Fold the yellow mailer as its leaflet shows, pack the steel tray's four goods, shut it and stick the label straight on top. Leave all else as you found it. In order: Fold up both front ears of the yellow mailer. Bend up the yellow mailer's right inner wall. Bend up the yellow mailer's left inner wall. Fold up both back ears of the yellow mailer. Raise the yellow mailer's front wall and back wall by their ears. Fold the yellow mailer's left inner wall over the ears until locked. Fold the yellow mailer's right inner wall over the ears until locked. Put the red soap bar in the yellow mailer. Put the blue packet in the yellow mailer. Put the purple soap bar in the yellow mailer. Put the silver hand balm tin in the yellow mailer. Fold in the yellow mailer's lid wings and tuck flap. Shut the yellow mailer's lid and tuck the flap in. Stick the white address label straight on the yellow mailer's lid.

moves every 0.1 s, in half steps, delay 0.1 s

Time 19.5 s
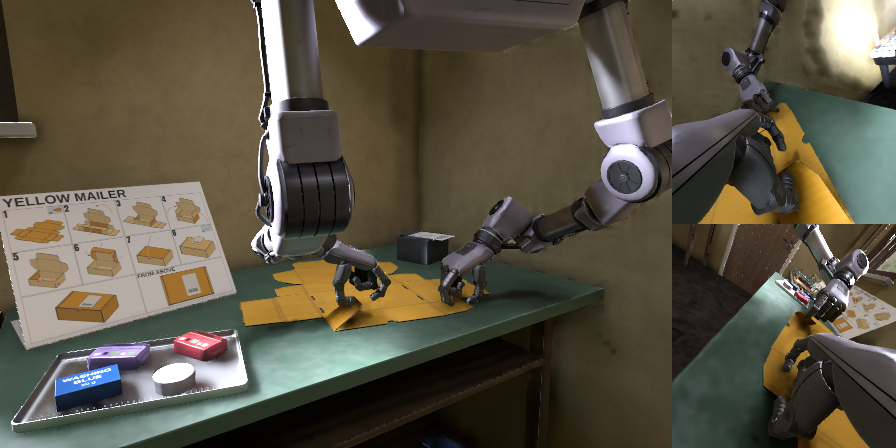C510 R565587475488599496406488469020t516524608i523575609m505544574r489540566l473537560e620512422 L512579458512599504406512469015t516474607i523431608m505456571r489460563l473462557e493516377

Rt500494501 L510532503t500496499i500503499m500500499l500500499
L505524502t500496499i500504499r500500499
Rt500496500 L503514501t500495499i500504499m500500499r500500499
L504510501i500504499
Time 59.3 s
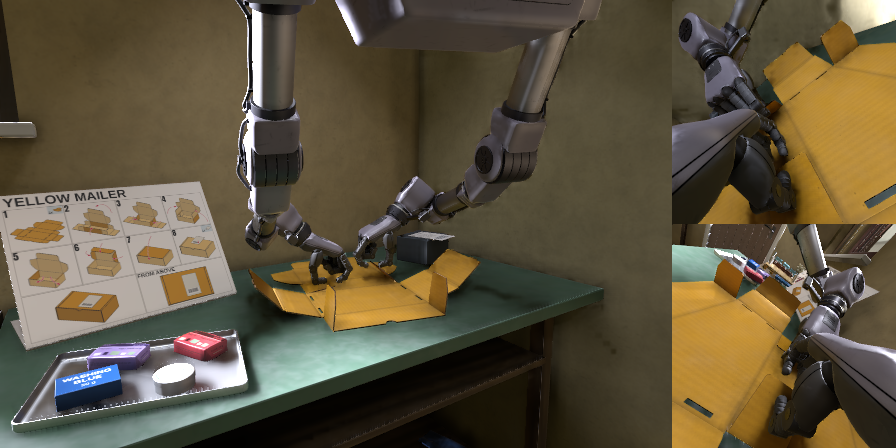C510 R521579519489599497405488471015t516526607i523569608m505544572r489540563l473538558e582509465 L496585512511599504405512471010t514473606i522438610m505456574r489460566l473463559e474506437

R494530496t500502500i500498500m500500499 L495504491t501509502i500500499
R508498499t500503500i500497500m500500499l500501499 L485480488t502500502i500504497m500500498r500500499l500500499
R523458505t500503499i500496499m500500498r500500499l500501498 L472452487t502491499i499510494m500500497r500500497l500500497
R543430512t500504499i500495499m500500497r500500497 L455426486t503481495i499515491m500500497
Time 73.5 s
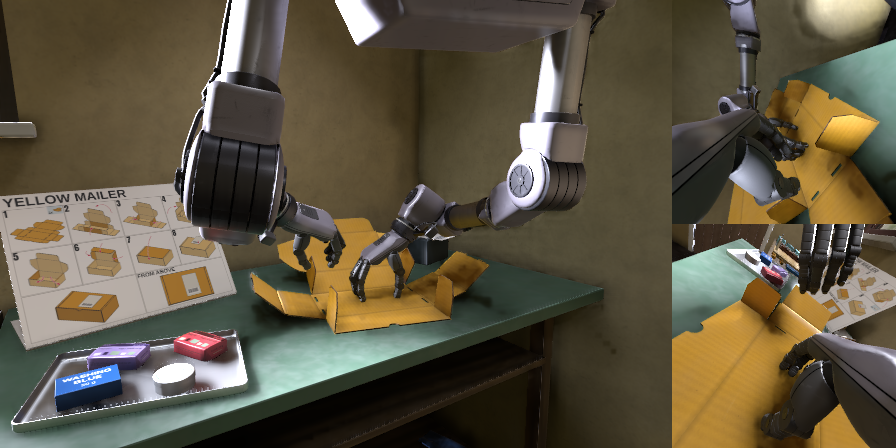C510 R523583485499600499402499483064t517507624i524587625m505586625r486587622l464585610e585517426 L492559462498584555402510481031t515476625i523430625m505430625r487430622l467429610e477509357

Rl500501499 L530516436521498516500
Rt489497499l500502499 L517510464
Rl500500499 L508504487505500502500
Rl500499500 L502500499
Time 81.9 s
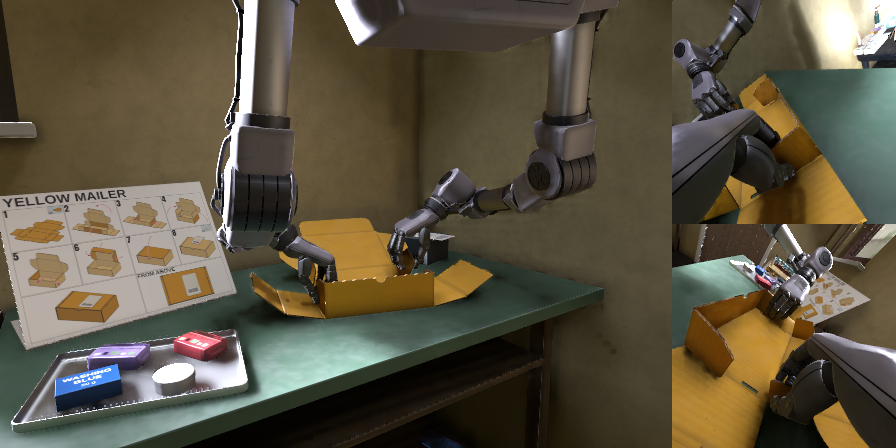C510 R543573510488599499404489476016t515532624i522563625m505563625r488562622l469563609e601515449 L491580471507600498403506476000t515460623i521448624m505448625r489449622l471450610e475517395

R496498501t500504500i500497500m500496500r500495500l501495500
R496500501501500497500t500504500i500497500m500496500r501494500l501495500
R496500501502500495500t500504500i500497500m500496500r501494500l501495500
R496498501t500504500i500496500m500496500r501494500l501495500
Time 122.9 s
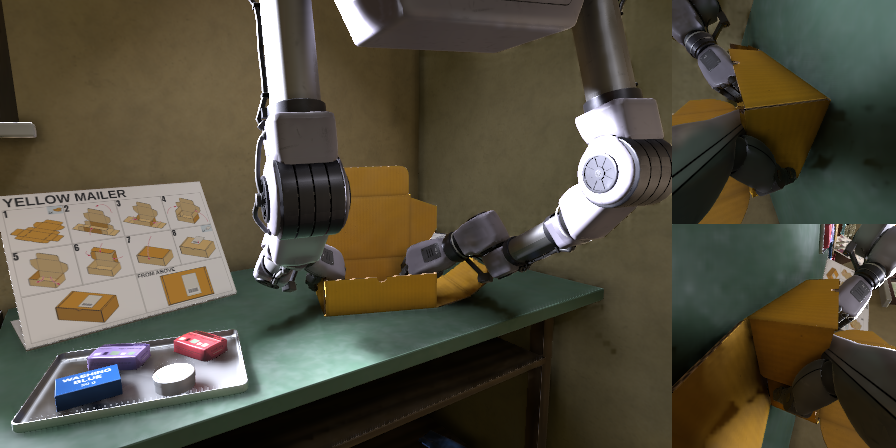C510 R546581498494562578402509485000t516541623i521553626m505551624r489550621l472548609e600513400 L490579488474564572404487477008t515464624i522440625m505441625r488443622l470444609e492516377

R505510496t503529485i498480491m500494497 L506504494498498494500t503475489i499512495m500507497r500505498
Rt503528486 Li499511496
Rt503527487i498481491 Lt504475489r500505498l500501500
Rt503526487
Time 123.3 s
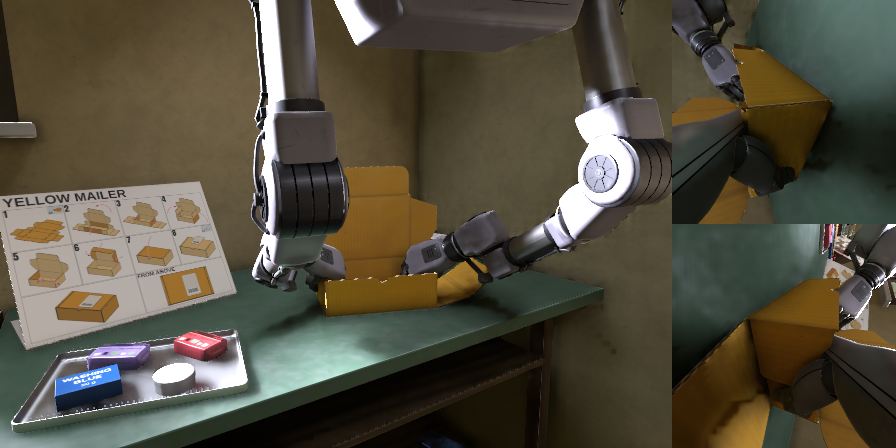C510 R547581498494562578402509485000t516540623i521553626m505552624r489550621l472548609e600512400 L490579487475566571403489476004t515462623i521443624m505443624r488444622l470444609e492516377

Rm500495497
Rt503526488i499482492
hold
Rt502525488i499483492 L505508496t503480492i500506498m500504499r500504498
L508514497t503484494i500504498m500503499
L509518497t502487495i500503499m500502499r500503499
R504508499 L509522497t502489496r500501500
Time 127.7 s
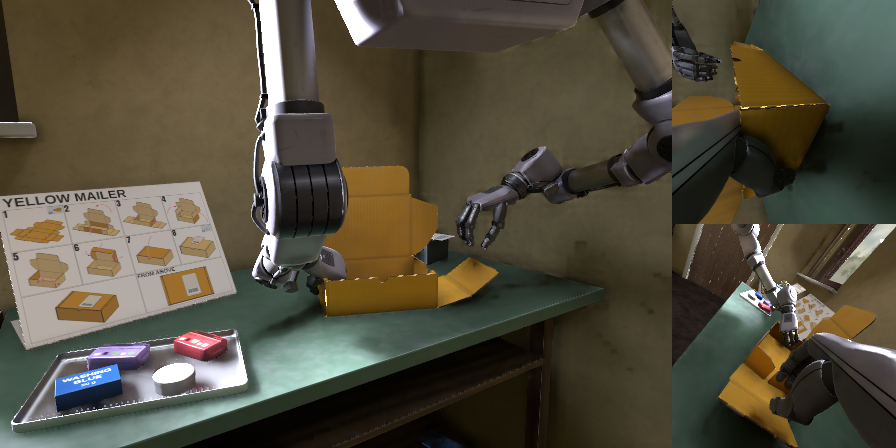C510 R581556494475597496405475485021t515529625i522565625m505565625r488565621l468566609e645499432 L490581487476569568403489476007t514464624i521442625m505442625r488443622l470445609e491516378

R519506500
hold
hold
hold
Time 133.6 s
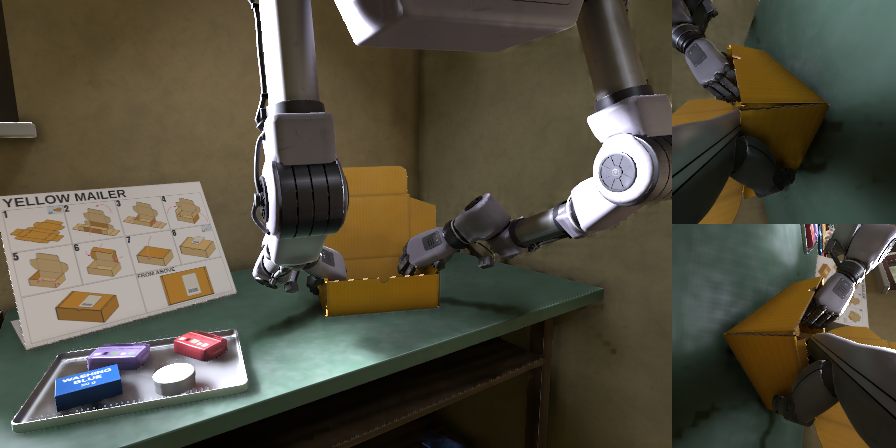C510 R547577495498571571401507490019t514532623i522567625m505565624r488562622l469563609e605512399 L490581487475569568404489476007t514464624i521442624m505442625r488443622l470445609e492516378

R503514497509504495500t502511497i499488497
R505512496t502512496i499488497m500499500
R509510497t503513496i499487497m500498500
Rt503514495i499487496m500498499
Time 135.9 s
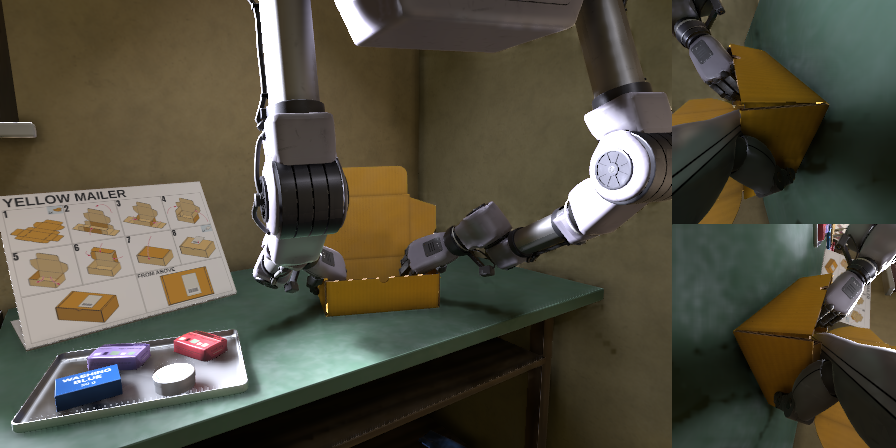C510 R549578495501566576401510492013t514537622i522567625m505564624r488562622l469563609e602511397 L490581487475569568404489476007t514464624i521441625m505442625r488442622l470445609e492516378

R498524494t504504499i499490498
R496526495t503502499i499492498m500499499
R498512494t502501500i500493498m500499500
R501498496t500504499i500495499m500502501
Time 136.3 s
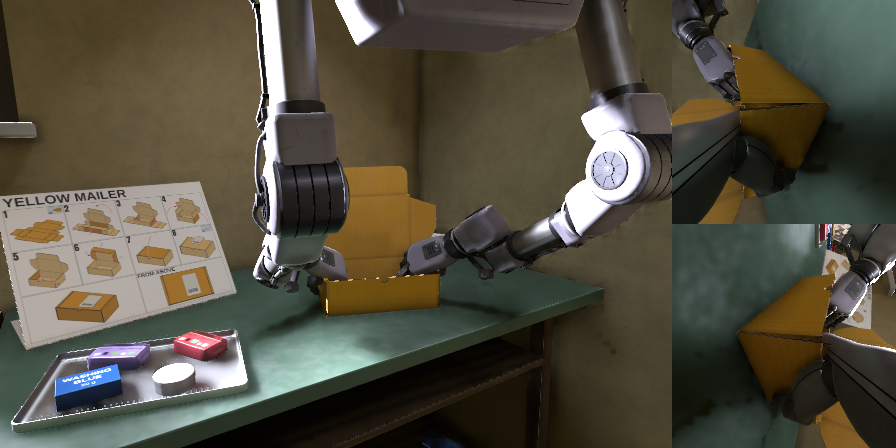C510 R548580495500566575401509492016t516534623i522566625m505564623r488562622l469563609e601511397 L491581487475569568404489476007t514464624i521442624m505442625r488443622l470445609e492516378

R501496496t500504499
R499496498t499503499i500495499
Rt499501500i500495499m500501501
hold
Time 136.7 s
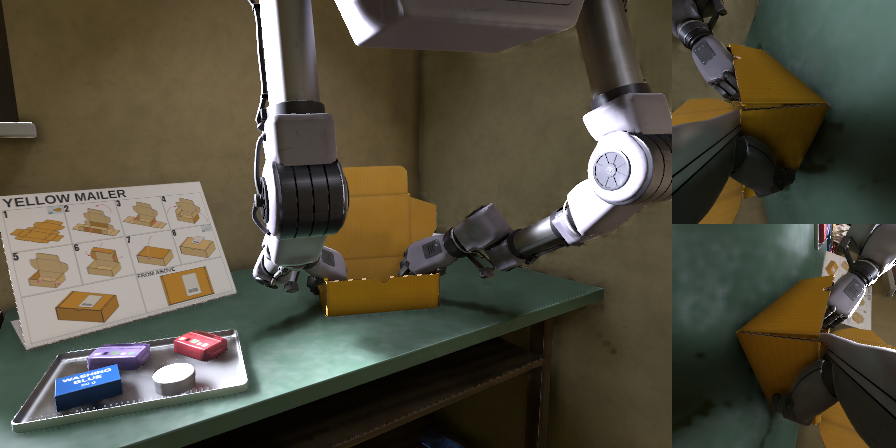C510 R548579495500566575401510491019t516533623i522568625m505566624r488562622l469563609e602511397 L491581487476569568403490476007t514464624i521442624m505442625r488443622l470445609e492516378

Rt500502500
hold
Rt501505499i499494499
R502502499t502517494i499487496m500496498
R506502498t504530486i498480493m500492497
R508502499t504531485i498478492m500492497
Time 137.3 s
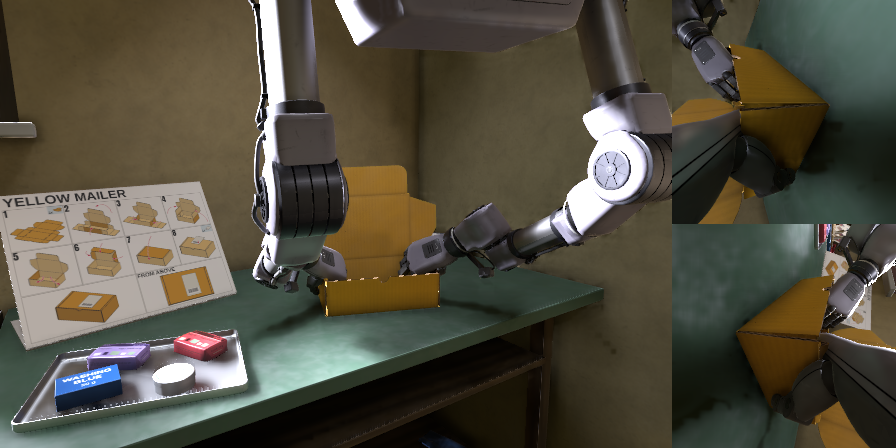C510 R548579495500566575401510491018t515534623i522568625m505566625r488562622l469563609e602511397 L491581487476569568403490476007t514464624i521442624m505442625r488443622l470445609e491516378

Rt503523490i498482494
R506500498t503524489i498481494m500494498r500498500l500498500
Rt504527487i498479493m500492498
Rt505530484i498476491m500491497
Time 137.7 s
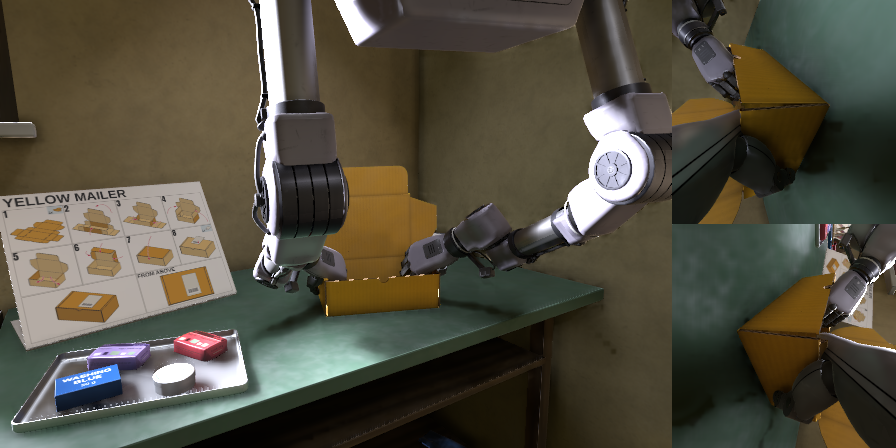C510 R549579495501566575401510493012t515538622i522565625m505563624r488562622l469563609e602511397 L491581487475569568403489476007t514464624i521442625m505441625r488442622l470444609e492516378

Rr500494498
Rt505532482i498475490m500489496l501498500
Ri498475490
hold
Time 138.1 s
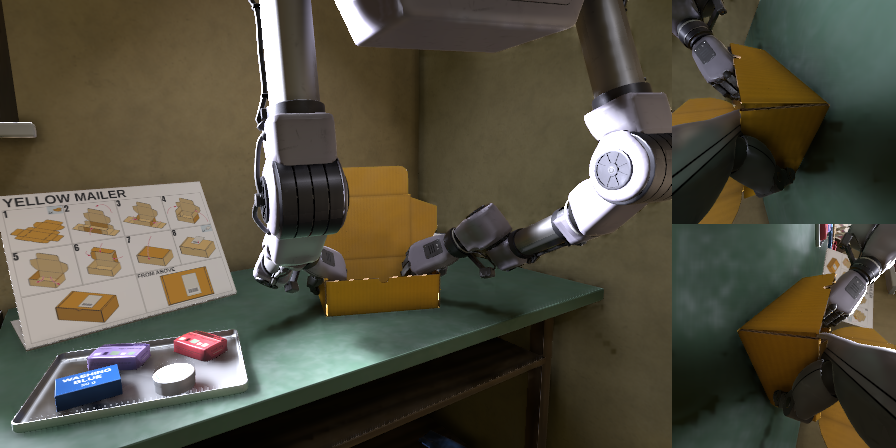C510 R549579495502566575401511493010t515538622i522564625m505562624r488560621l469561609e602511397 L491581487475569568403489476007t514464624i521441625m505441625r488442622l470444609e492516378

hold
hold
R504496501
hold
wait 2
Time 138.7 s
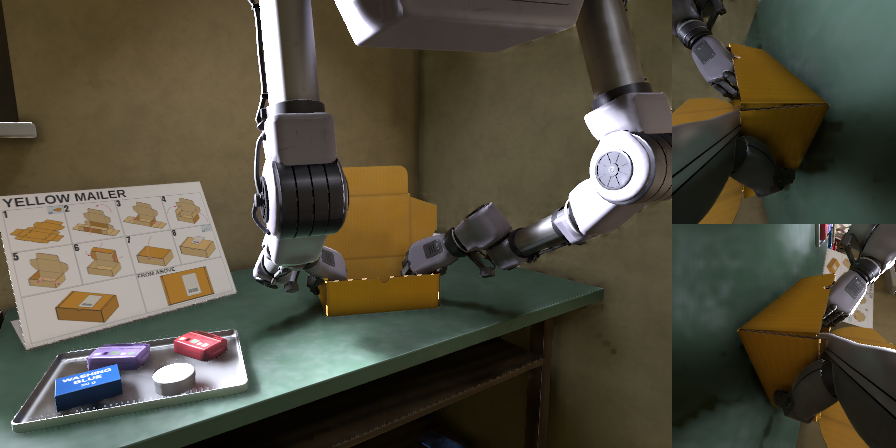C510 R549579495502566575401511493009t515538622i522563625m505562624r488560621l469559609e602511397 L491581487475569568403489476007t514463624i521441625m505441625r488442622l470444609e492516378

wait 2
R502504499t505526488i498480493m500493498r500497499
R497510499t504519493i499484495m500495499r500498499
R495514498t503513495i499488496m500497499r500499500
R492518496t503511497i499490497
R494508496t501509497i499493498m500499500
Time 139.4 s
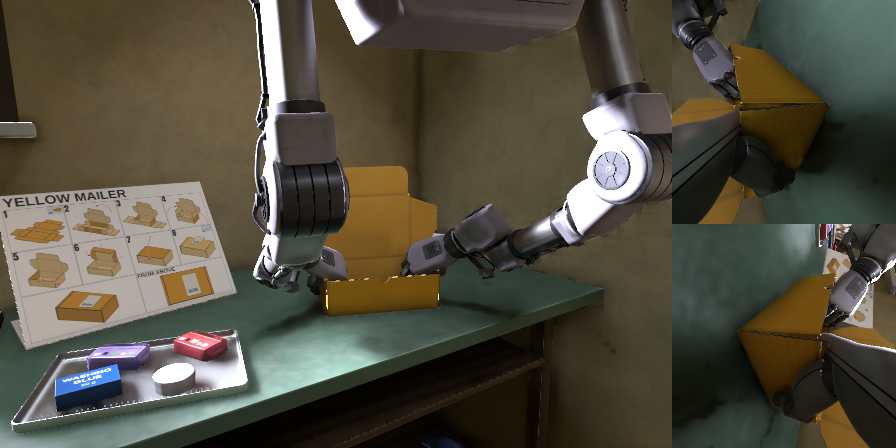C510 R549580495501566575401510493010t515536623i522562625m505561624r488559621l469559609e601511397 L491581487475569568404489476007t514464624i521442625m505442625r488443622l470444609e492516378

R496496495t501508498i500494499
R497494497t501507498i500495499m500501500
Rt501506498
Ri500495499
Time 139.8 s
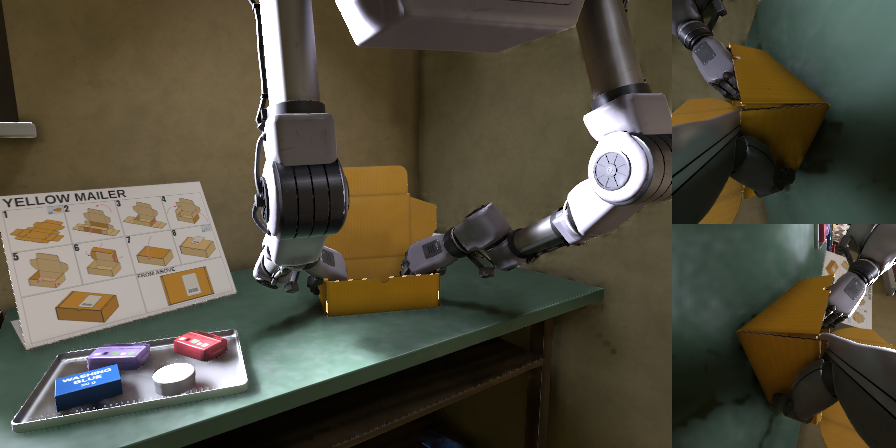C510 R548579495500567575401510491013t515534624i522562625m505561624r488559621l469559609e602511397 L491581487476569568403490476007t514464624i521442624m505442625r488443622l470444609e491516378

Rt500506498
Rt500505499i500496499
hold
Rt500509498i500494498m500499500
R501500497t502521492i499487496m500496499r500498499
R504502499t504534483i498480492m500492497r500496499
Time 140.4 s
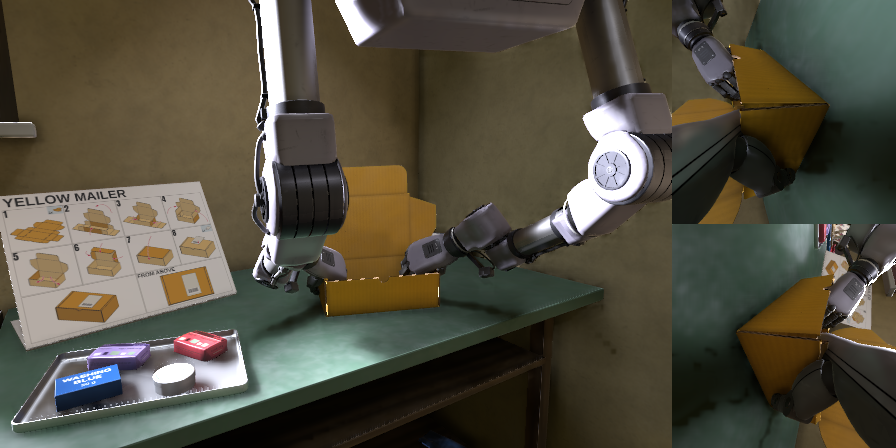C510 R548579495500566575401510491013t515534624i522563626m505562624r488559621l469559609e602511397 L491581487476569568403490476007t514464624i521442624m505442625r488443622l470444609e491516378

R506502498t504536480i498478490m500491496
R508500497t505536480i498478490m500491496r500496499l500498500
Rt505535481r500495498
Rt505534482
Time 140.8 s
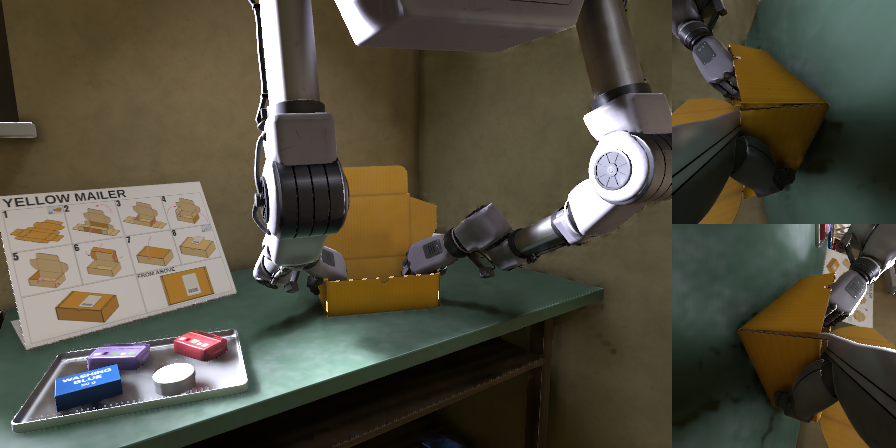C510 R549579495502566575401511493006t515538622i522560625m505559624r488558621l469559609e602511397 L491581487476569568403490476007t514464624i521442625m505442625r488442622l470444609e492516378

hold
hold
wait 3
R497500499t504527487i499482493m500494498
R493504498t503520491i499487495m500496499r500497499
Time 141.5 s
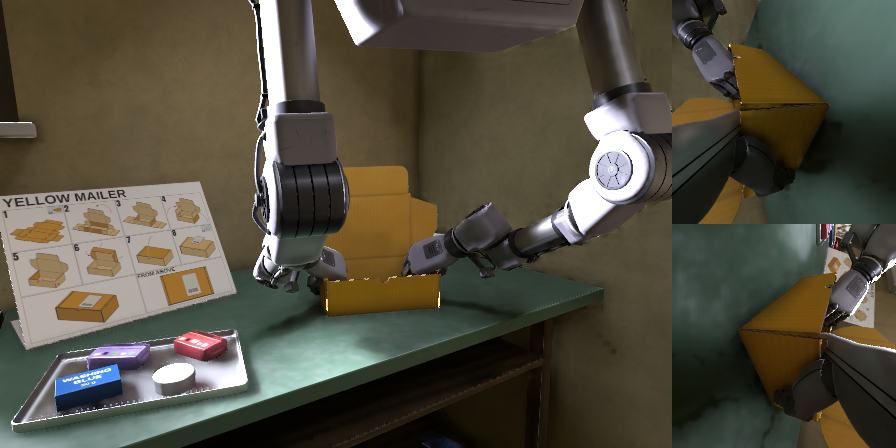C510 R549580495502566575401511493006t515539623i522560625m505559624r488558621l470558609e602511397 L491581487475569568403489476007t514464624i521441625m505441625r488442622l470444609e492516378

R492510496501500502500t502514495i499490497m500497500
R494516496t502511496i499492498m500499500r500499500
R496518495t502510497i500494498
R497520497t502509498i500496499m500501500
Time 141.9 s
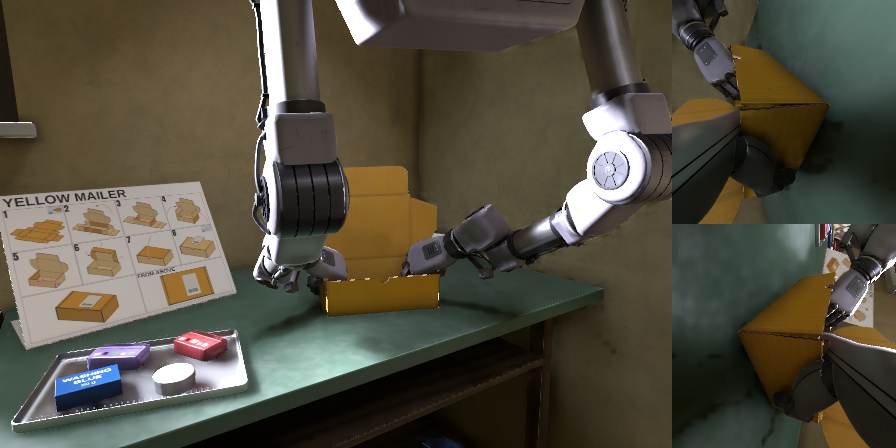C510 R549580495501567574401510493008t514536623i521559625m505559624r488557621l470558609e601511397 L491581487476569568403490476007t514464624i521442624m505442625r488443622l470444609e491516378

R497520497t502508498
R497520497t502507498i500497499
R497522497i500497499
R498524494t501506498
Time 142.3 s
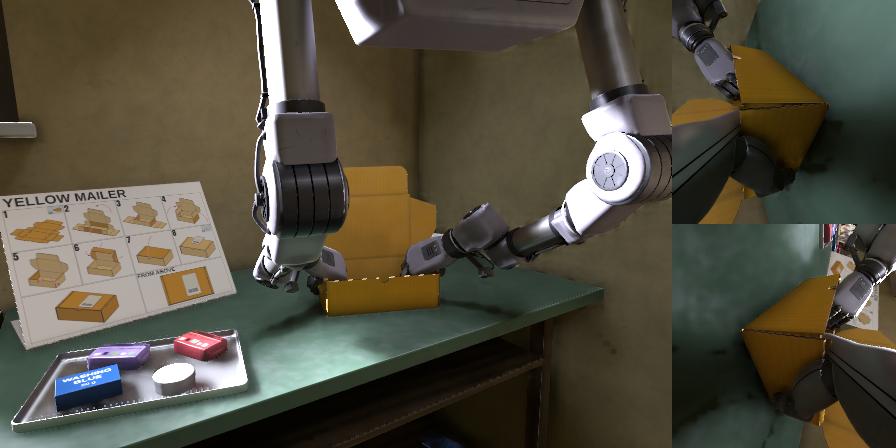C510 R548581496501567574401513490009t515535624i521559625m505560624r488557621l470558609e602512398 L491581487475569568404489476007t514464624i521442624m505442625r488443622l470444609e492516378

R497528492i500498499
R497530492t500505498
R499532492m500501500
R499534490t500505499
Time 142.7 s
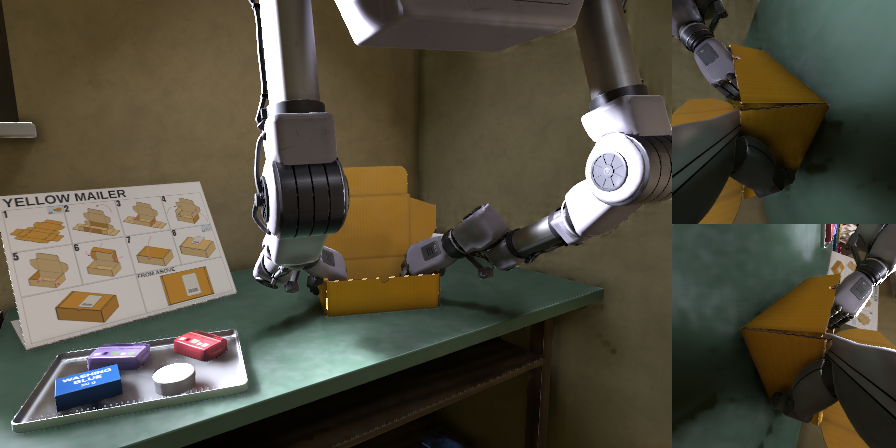C510 R548580496502566575401513490009t515535623i521558624m505560624r488557621l470558609e602512399 L491581487475569568404489476007t514464624i521442625m505442625r488443622l470444609e492516378

R499536490
R504500499500500500500i500499500r500501500 L504500499500500500500
hold
R499504498i500497499 L504500501t501495499m500502499
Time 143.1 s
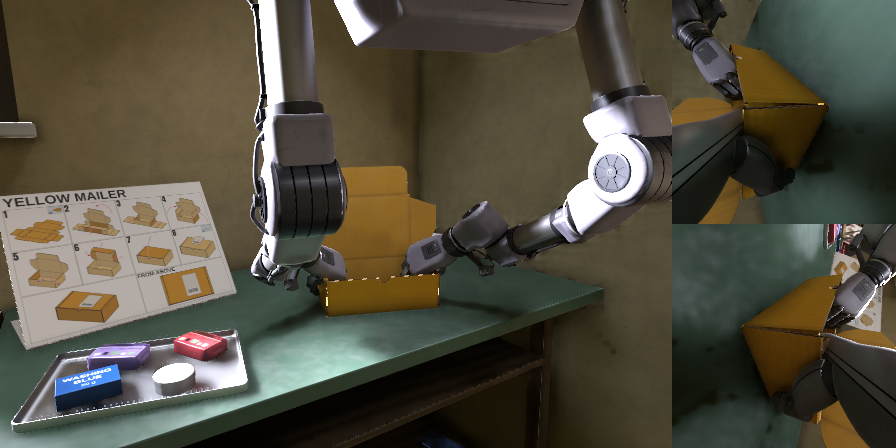C510 R549580496503566575402517489008t515538623i522560625m505561624r488557621l470558609e603512399 L490582487475571566404489476007t514463623i522441625m505441626r488442622l470444609e491516379

Rt500502500i500495499l500499500 Li500502499r500502499
hold
R497500497t502509497i499493498m500498500 L501504497t501489497i500505499m500503499r500502499
R497498497506500504500t503522490i499487495m500494498r500498499 L501510497t503476490i499511496m500507497r500503499l500501500
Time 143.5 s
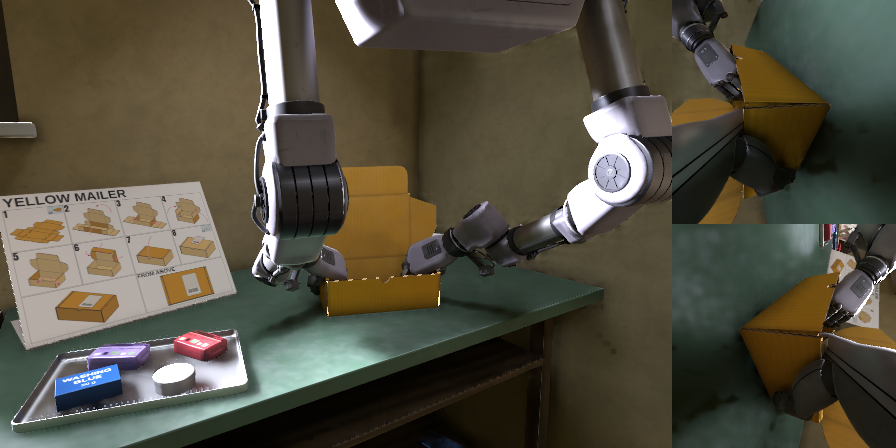C510 R549580496502567574401513491008t515537624i521559625m505561624r488558621l470557609e603512399 L491581487476570567404489476007t515463624i521442624m505442625r488443622l470444609e491516379

R497496499505502507500t505535481i498480491m500491496r500496499 L501514497t505463480i499518492m500510495r500505498l500502499
R499496498t505535480i498480491m500492497 Lt505462478i499518492m500510495
R501496497503502503500t505536480i498479491m500492497l500499500 Lt506463478
R504496499r500496499
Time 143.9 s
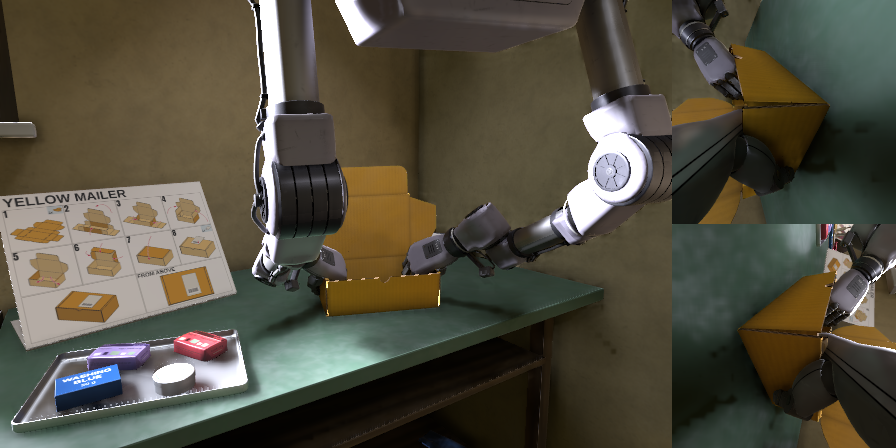C510 R549580496502567574401511492004t515539623i521557625m505558624r488557621l470557609e603512399 L491582487476570567404489476003t514461623i521443624m505443625r488443621l470445609e491516379

R506498500i498479490r500495498 Lm500510495l500501500
Ll500501500
Rm500491496
R504496501
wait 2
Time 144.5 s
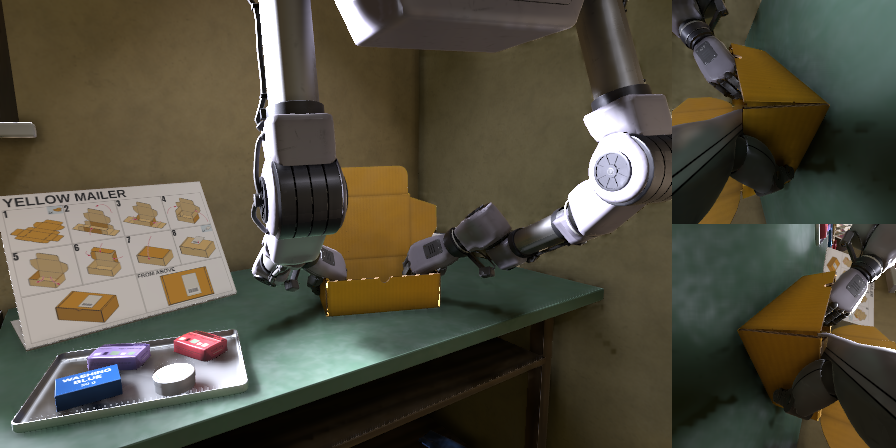C510 R549580496502567574401511493003t515539623i521558625m505558624r488557621l470556609e603512398 L491582487475570567404489476003t514461623i521443624m505442625r488443621l470444609e491516379

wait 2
R503502501t505533481i498479490m500492496
R500506500t504530484i498481491m500493497
R499508498503498501500t504528486i499483492m500494497r500496499
R497512499t504527487i499484493r500497499
Rt504526487i499485493m500495498
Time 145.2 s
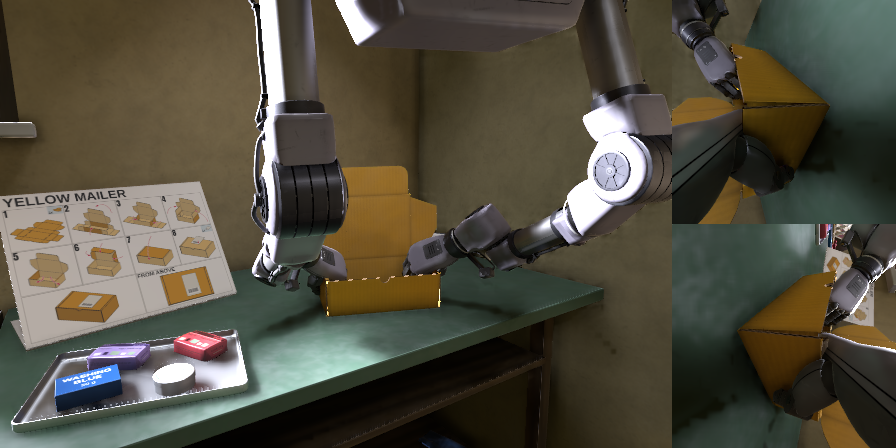C510 R549580496502567574401510493004t515538623i521557625m505557624r488557621l470556609e602512398 L491582487475570567404489476003t514461623i521443624m505442624r488443621l470444609e491516379

Ri499487494
Rt504526488
Rt504525488i499487495
Rt503522491i499489496m500497499r500498499
R497514497t503517493i499492497m500498499r500499500
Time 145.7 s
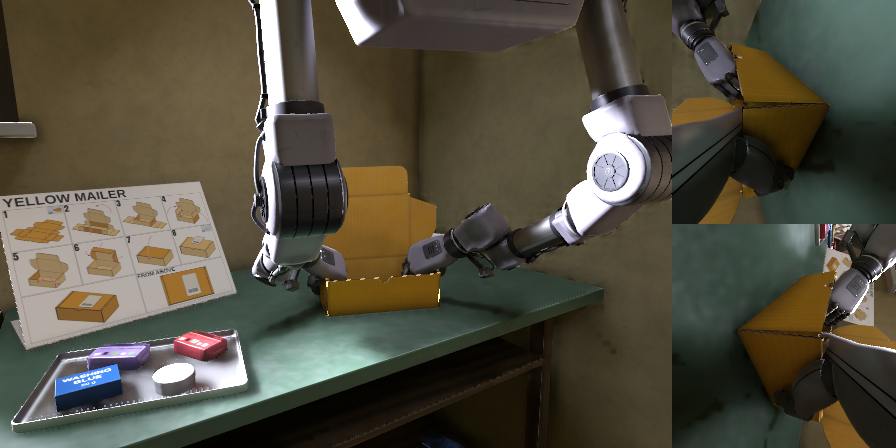C510 R549580496501567574401510493004t514538623i521557624m505557624r488556621l470556609e602512399 L491582487475570567404489476003t514461623i521443624m505443624r488443621l470444609e491516379

R494516496t502514495i499493498m500499500
R494518494t502511496i500495498
R494518496t502510497i500496499m500500501r500499500
R494520496t503509498i500497499
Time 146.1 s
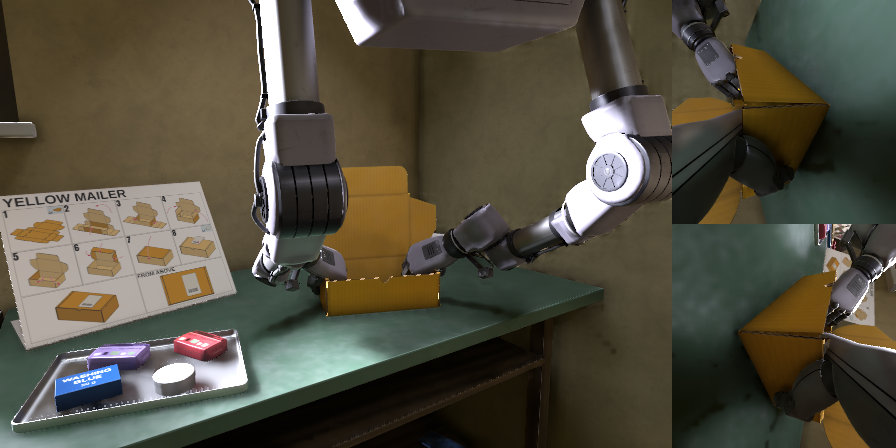C510 R549581496501568573401510492005t513537623i521556625m505557624r488557621l470556609e602512399 L491582487475570567404489476003t514462623i521443624m505443624r488443621l470445609e491516379

R494522496t502508498m500501500
R495524493i500498499
R495524493t501508498
R495528493t501507498
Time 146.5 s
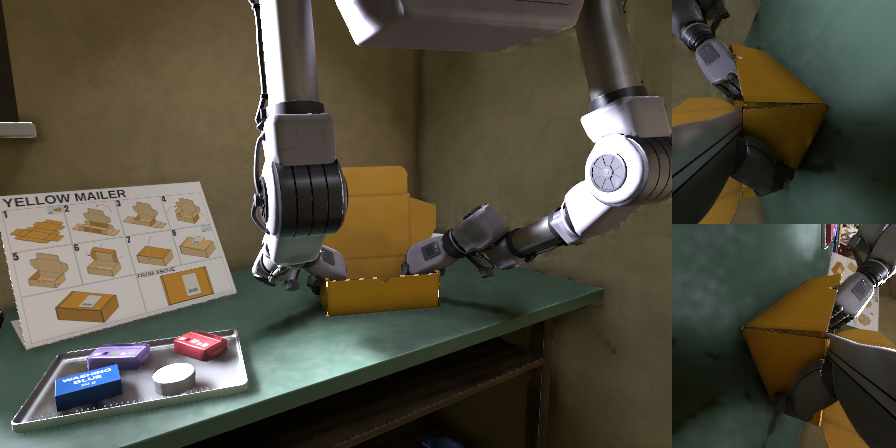C510 R548581497501566575402514489007t515536624i521557625m505558624r488556621l470556609e602512400 L491582487475570567404489475003t514461623i521443624m505443624r488443621l470445609e491516379

hold
R501500497500500500500 L501500497500500500500
hold
Rt501505499
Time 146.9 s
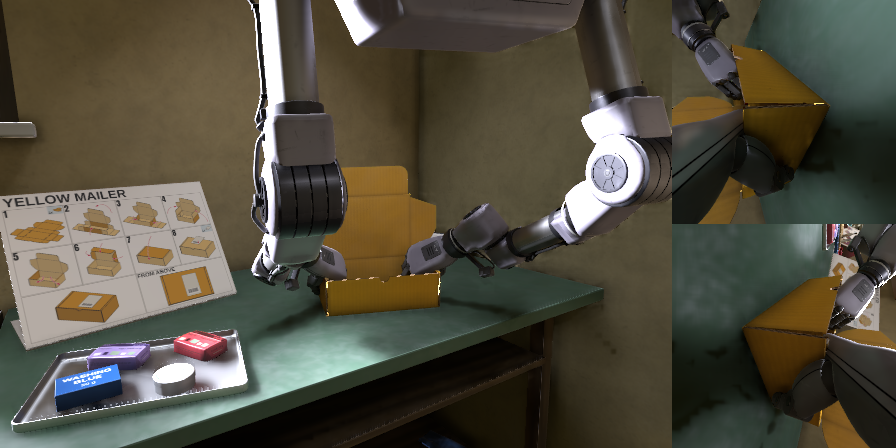C510 R549581497502567574402516487007t515537623i521559625m505558624r488556621l470556609e604512400 L490582487475571566404489476003t514461623i521443624m505442624r488443621l470445609e491516379

Ri500495499
hold
hold
R496506499505502502500i500497499
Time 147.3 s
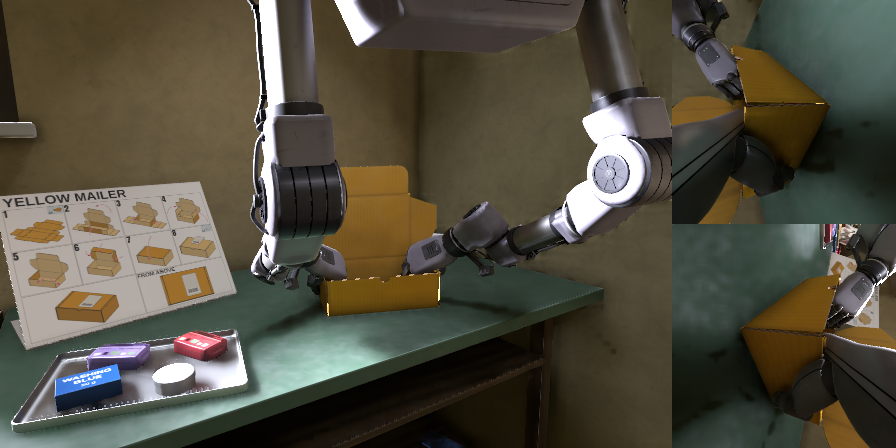C510 R549580497501567574402514489007t515536624i521558625m505559624r488557622l470556609e603512400 L491581487475571566404489476003t514461623i521443624m505442624r488443621l470445609e491516379

R493512498504504505500t500504499
R495516498504504505500
R495516498
R495518498i500499500m500501501
